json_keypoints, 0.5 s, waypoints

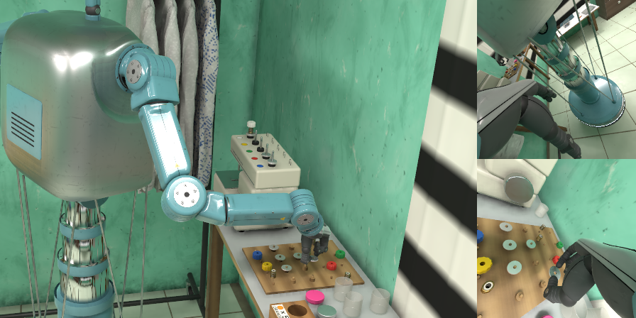R 338 -553 824, 1 0 -100, 99 14 1, 12, tips 17 28 106, 17 65 108, 7 44 66. L 127 262 828, -1 9 -100, 8 99 9, 96, tips 15 12 123, 21 -106 124, 4 -106 125. Base. Camera -889 -1500 1752, 64 65 -40, 73 -68 6
{"right": {"points": [337.1, -552.8, 943.6, 322.3, -555.5, 823.5, 353.5, -551.2, 823.7], "thumb": [17.3, 27.9, 106.3], "index": [17.4, 64.7, 108.1], "middle": [6.6, 44.1, 66.5]}, "left": {"points": [128.0, 250.8, 947.8, 132.1, 319.2, 833.5, 122.7, 204.0, 823.1], "thumb": [15.2, 12.0, 123.1], "index": [21.2, -105.7, 124.2], "middle": [4.1, -106.2, 125.3]}, "base": [0.0, 0.0, 0.000]}

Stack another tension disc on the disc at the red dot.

{"right": {"points": [367.0, -476.2, 1031.6, 357.8, -477.7, 911.6, 377.6, -475.0, 911.7], "thumb": [17.3, 31.4, 105.0], "index": [18.5, 59.2, 105.5], "middle": [6.6, 44.5, 63.7]}, "left": {"points": [128.1, 250.8, 947.8, 132.2, 319.2, 833.4, 122.8, 204.0, 823.1]}, "base": [-0.2, -0.2, 0.000]}
